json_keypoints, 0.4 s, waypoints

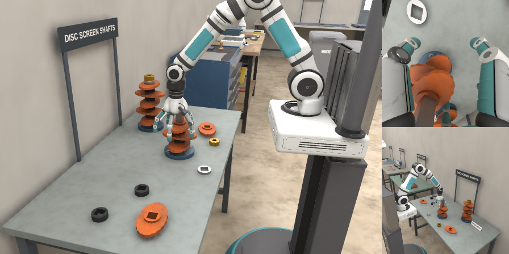R 547 -38 146, 2 -1 -100, 91 -41 2, 152, tips 0 -83 147, 79 -26 147, 49 67 146, -48 71 146, -81 -29 146. Base. Camera 332 1154 703, 11 -91 -41, -99 -13 2
{"arm": {"points": [544.8, -36.8, 266.4, 468.3, -2.8, 144.7, 625.1, -73.4, 148.0], "thumb": [0.0, -82.9, 146.7], "index": [78.7, -25.9, 146.9], "middle": [48.7, 67.2, 146.4], "ring": [-48.4, 71.1, 145.6], "little": [-80.6, -29.0, 145.7]}, "base": [0.0, 0.0, 0.000]}

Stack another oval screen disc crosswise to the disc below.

{"arm": {"points": [544.8, -36.5, 266.6, 465.4, -1.7, 144.9, 627.9, -74.7, 148.4], "thumb": [0.0, -97.0, 142.5], "index": [91.8, -29.6, 142.7], "middle": [56.8, 78.0, 142.8], "ring": [-59.8, 79.1, 142.1], "little": [-94.8, -28.8, 142.1]}, "base": [0.1, 0.2, 0.000]}
